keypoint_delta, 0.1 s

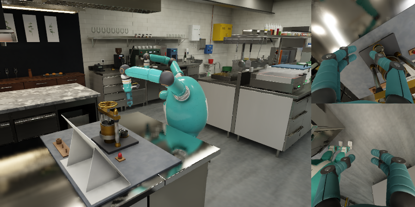R -90 403 2151, 1 100 0, -5 0 100, 37, tips 0 -28 145, 12 26 147, -12 27 147. L -178 425 1360, 10 100 1, 11 0 -99, 31, tips 0 24 145, 12 -24 146, -12 -24 146. Base. Camera 658, 0 30 95, 100 0 0

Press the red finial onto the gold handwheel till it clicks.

R504498498500500495499500504t500500500i500500500m500500500 L504500497500500496499499505t500500500i500499500m500500500 B503499504
